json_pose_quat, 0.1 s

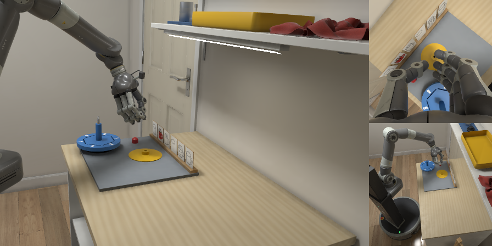R 552 -305 169, -2 -48 -88, -98 18 -8, 10, tips 0 -16 174, 30 17 177, 0 17 177, -30 17 177. Base. Camera -643 -797 541, 93 24 -29, 26 -96 5
{"arm": {"position": [0.552, -0.305, 0.169], "rotation": [0.162, 0.611, -0.752, 0.186], "gripper": 0.010, "thumb": [0.000, -0.016, 0.174], "index": [0.030, 0.017, 0.177], "middle": [0.000, 0.017, 0.177], "ring": [-0.030, 0.017, 0.177]}, "base": [0.000, 0.000, 0.000]}

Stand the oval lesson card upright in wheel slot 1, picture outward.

{"arm": {"position": [0.555, -0.323, 0.167], "rotation": [0.167, 0.570, -0.781, 0.195], "gripper": 0.015, "thumb": [0.000, -0.021, 0.176], "index": [0.030, 0.018, 0.177], "middle": [0.000, 0.018, 0.178], "ring": [-0.030, 0.018, 0.179]}}
